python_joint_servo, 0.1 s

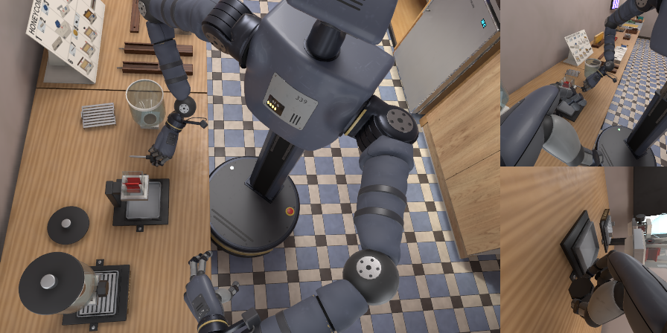R joints -17 64 -56 114 -52 -47 60, 288 -329 840, 40 -47 -79, 76 65 0, 17, tips 16 28 123, 14 77 124, 7 44 65, -10 41 57, -21 41 52. L joints 98 22 -123 55 -13 92 116, 506 111 1182, -65 0 -76, 10 99 -8, 76, tips 15 -1 124, 23 -92 125, 7 -92 126, -10 -40 65, -21 -39 59. Torso joints 871. Base. Camera 618 126 2020, -40 -13 -91, -59 79 15
right.servo_j([-0.303, 1.118, -0.974, 1.981, -0.903, -0.828, 1.040])
right.gripper.move(0.017)
right.move_thumb(0.016, 0.028, 0.123)
right.move_index(0.014, 0.077, 0.124)
right.move_middle(0.007, 0.044, 0.065)
right.move_ring(-0.010, 0.041, 0.057)
right.move_little(-0.021, 0.041, 0.052)
left.servo_j([1.719, 0.378, -2.146, 0.966, -0.227, 1.611, 2.020])
left.gripper.move(0.076)
left.move_thumb(0.015, -0.001, 0.124)
left.move_index(0.023, -0.092, 0.125)
left.move_middle(0.007, -0.092, 0.126)
left.move_ring(-0.010, -0.040, 0.065)
left.move_little(-0.021, -0.039, 0.059)
torso.move(0.871)
base.move(0.000, 0.000, 0.000)

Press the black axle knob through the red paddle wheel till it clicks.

right.servo_j([-0.307, 1.143, -0.976, 2.050, -0.863, -0.872, 0.974])
right.gripper.move(0.002)
right.move_thumb(0.020, 0.069, 0.103)
right.move_index(0.025, 0.021, 0.096)
right.move_middle(0.007, 0.045, 0.063)
right.move_ring(-0.010, 0.042, 0.057)
left.servo_j([1.719, 0.379, -2.146, 0.966, -0.228, 1.611, 2.019])
left.move_index(0.023, -0.093, 0.125)
left.move_middle(0.007, -0.093, 0.126)
